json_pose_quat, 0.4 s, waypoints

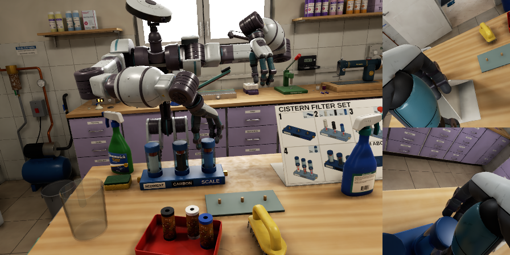R 665 216 160, 1 1 -100, -72 70 0, 63, tips 22 16 153, 30 100 155, 6 99 155. L 506 459 351, 0 0 -100, -96 -27 0, 46, tips 21 -25 153, 30 -91 155, 6 -91 155. Base. Camera 1613 166 522, -95 0 -31, 2 100 -7
{"right": {"position": [0.665, 0.216, 0.160], "rotation": [0.005, -0.390, 0.921, 0.004], "gripper": 0.063, "thumb": [0.022, 0.016, 0.153], "index": [0.030, 0.100, 0.155], "middle": [0.006, 0.099, 0.155]}, "left": {"position": [0.506, 0.459, 0.351], "rotation": [0.000, -0.796, 0.605, -0.002], "gripper": 0.046, "thumb": [0.021, -0.025, 0.153], "index": [0.030, -0.091, 0.155], "middle": [0.006, -0.091, 0.155]}, "base": [0.000, 0.000, 0.000]}

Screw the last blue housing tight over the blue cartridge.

{"right": {"position": [0.665, 0.218, 0.160], "rotation": [-0.001, -0.733, 0.680, 0.001]}, "left": {"rotation": [-0.004, -0.794, 0.608, -0.002], "thumb": [0.021, -0.024, 0.153], "index": [0.030, -0.092, 0.155]}}
